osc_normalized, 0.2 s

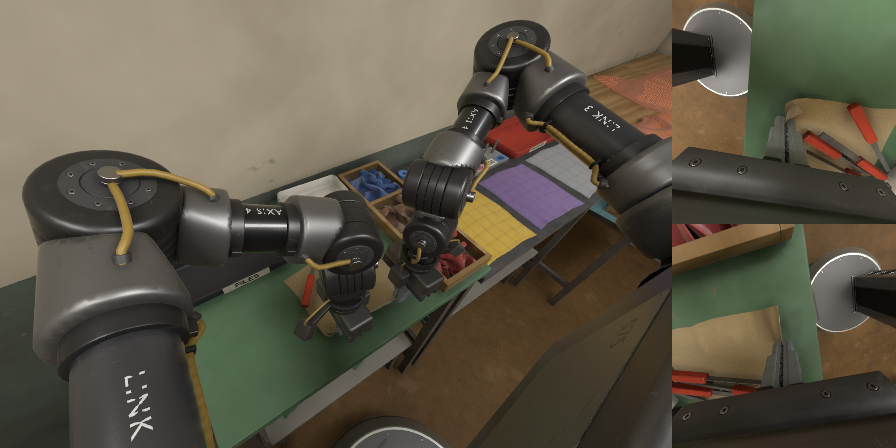R 358 -149 45, 1 5 -100, -100 8 0, 2. L 375 -6 46, 0 -5 -100, 100 -9 0, 2. Base. Camera 198 175 615, 52 -43 -74, -60 -80 5

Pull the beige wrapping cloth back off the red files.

[-0.047, 0.004, -0.040, -0.003, -0.105, -0.001, 1.00, -0.050, 0.006, -0.042, -0.015, -0.101, 0.008, 0.99, 0.000, 0.000, 0.000]
